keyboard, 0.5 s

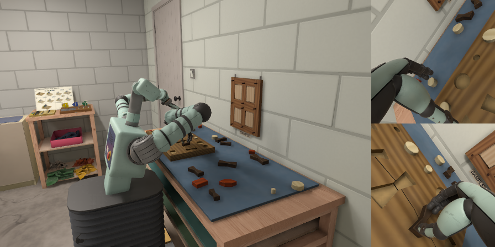R -14 494 1380, 0 100 0, 81 0 59, 28, tips 12 19 104, 17 59 105, 4 59 105. L -84 423 1711, 0 100 -1, -99 0 -15, 81, tips 13 10 103, 18 -89 104, 3 -90 105. Base. Camera 568, -1 27 96, 100 3 0

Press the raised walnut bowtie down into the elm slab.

R> d2 f14 middle -1 1 -1
